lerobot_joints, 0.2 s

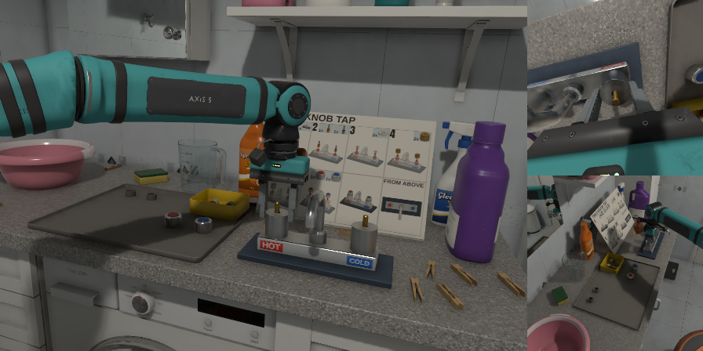R joints 30 9 85 0 86 -35, 664 -343 90, 0 0 -100, -9 100 0, 49. Camera -70 -622 381, 89 38 -26, 40 -91 4
{"j1.pos": 29.6, "j2.pos": 9.3, "j3.pos": 84.7, "j4.pos": 0.0, "j5.pos": 85.7, "j6.pos": -34.6, "grip.pos": 44}

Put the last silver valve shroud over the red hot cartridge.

{"j1.pos": 29.6, "j2.pos": 9.3, "j3.pos": 84.8, "j4.pos": 0.0, "j5.pos": 85.6, "j6.pos": -34.6, "grip.pos": 55}
